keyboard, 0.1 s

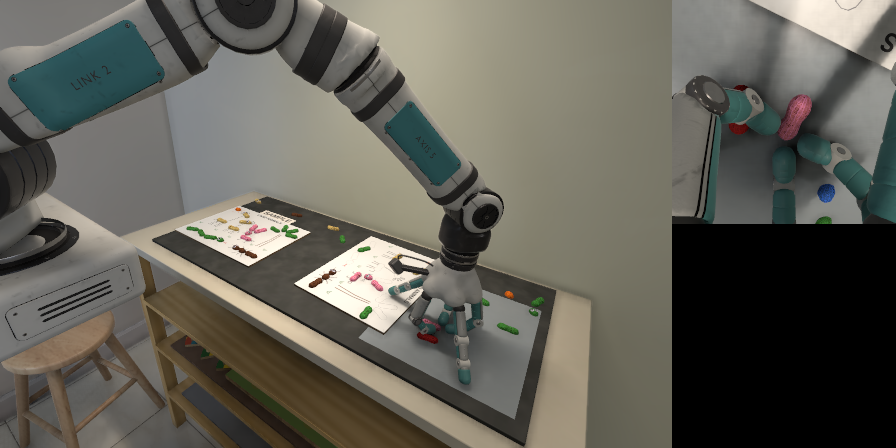R 208 445 493, -4 100 1, 93 4 36, 20, tips 0 -18 133, 113 -37 129, 11 15 133, -10 15 132, -112 -37 130. Base. Camera 453, 1 43 90, 100 -3 0

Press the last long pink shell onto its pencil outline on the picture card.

> x1 thumb 0 1 -1 middle -1 -2 0 ring 1 -1 0
